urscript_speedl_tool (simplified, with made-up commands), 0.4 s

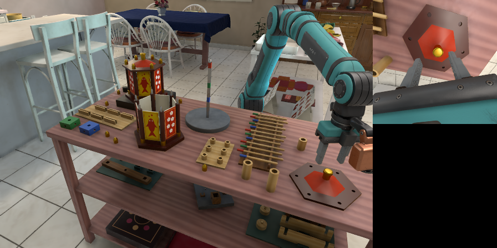R 423 474 591, -1 100 0, 100 1 5, 55. Camera 1336, 0 51 86, 100 0 0

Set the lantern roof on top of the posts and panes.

speedl(in_tool([0.000, 0.004, 0.005, 0.00, 0.00, 0.00]), a=5)
rq_move(128)
